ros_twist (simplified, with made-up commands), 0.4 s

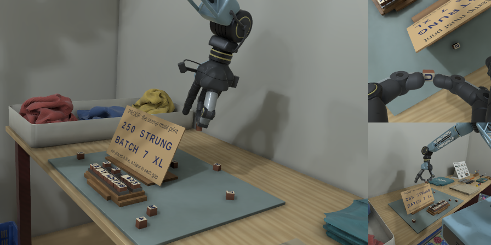R 759 8 182, -16 13 -98, 32 94 8, 12, tips 0 -20 158, 30 100 174, 0 15 160, -30 99 174. Base. Camera 288 -922 443, 40 88 -25, 92 -39 8

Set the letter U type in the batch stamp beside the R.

twist: {linear: {x: -0.178, y: 0.060, z: 0.046}, angular: {x: -0.02, y: 0.00, z: 1.76}}
gripper: {position: 0.000}
thumb: {thumb_x: 0.000, thumb_y: 0.000, thumb_z: 0.000}
index: {index_x: 0.000, index_y: 0.000, index_z: 0.000}
middle: {middle_x: 0.000, middle_y: 0.000, middle_z: 0.000}
ring: {ring_x: 0.000, ring_y: 0.000, ring_z: 0.000}
cmd_vel: {linear: {x: 0.000, y: 0.000}, angular: {z: 0.000}}
